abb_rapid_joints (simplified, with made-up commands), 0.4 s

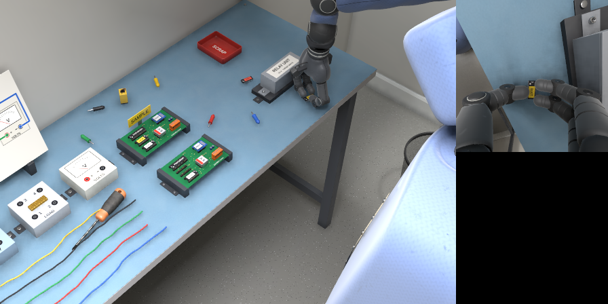R joints 89 69 -106 107 -73 -9 147, 666 -534 9, 7 -4 -100, 93 -35 7, 7, tips 0 -16 159, 15 14 160, -15 14 160. Torso joints 715. Base. Camera -119 744 1373, 44 -51 -74, -75 -66 1
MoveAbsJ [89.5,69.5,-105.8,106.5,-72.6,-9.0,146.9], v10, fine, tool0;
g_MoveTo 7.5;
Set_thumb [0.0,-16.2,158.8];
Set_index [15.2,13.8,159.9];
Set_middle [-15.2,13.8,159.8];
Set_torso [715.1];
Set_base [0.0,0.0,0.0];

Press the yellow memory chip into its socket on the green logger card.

MoveAbsJ [90.6,69.9,-104.8,107.3,-74.5,-8.3,147.4], v50, fine, tool0;
g_MoveTo 0.0;
Set_thumb [0.0,-7.2,153.7];
Set_index [15.2,7.7,156.5];
Set_middle [-15.2,6.9,156.9];
